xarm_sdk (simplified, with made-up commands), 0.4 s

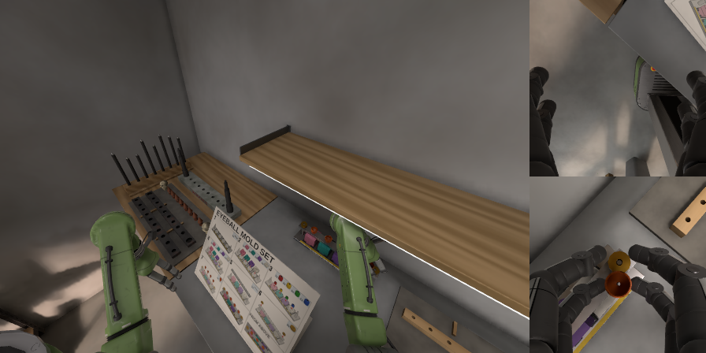R 488 -347 122, 2 -58 -81, -100 -7 2, 20, tips 19 -18 147, 18 18 147, -18 19 147, -18 -19 147. L 370 380 136, 0 0 -100, 0 -100 0, 126, tips 18 74 147, 18 -74 147, -18 -74 147, -18 74 147. Base. Camera 120 7 746, 80 6 -59, 7 -100 0
right.set_servo_cartesian([487.7, -347.0, 121.5, 178.5, -35.7, -85.2])
right.set_gripper_position(136)
right.move_thumb(18.7, -17.8, 146.7)
right.move_index(18.4, 18.3, 146.7)
right.move_middle(-18.4, 19.4, 146.7)
right.move_ring(-18.4, -19.4, 146.6)
left.set_servo_cartesian([369.9, 379.7, 136.4, -180.0, 0.0, 0.0])
left.set_gripper_position(850)
left.move_thumb(18.4, 74.0, 146.6)
left.move_index(18.4, -74.1, 146.5)
left.move_middle(-18.4, -74.1, 146.5)
left.move_ring(-18.4, 74.1, 146.5)
base.move(0.0, 0.0, 0.0)

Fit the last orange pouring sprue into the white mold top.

right.set_servo_cartesian([521.1, -333.1, 121.8, 178.7, -36.2, -79.6])
right.move_thumb(18.7, -18.7, 146.8)
right.move_index(18.4, 18.5, 146.4)
right.move_middle(-18.4, 11.0, 143.9)
right.move_ring(-18.4, -10.6, 144.0)
left.set_servo_cartesian([369.7, 379.9, 136.3, -180.0, 0.0, 0.0])
base.move(0.1, -0.1, 0.0)
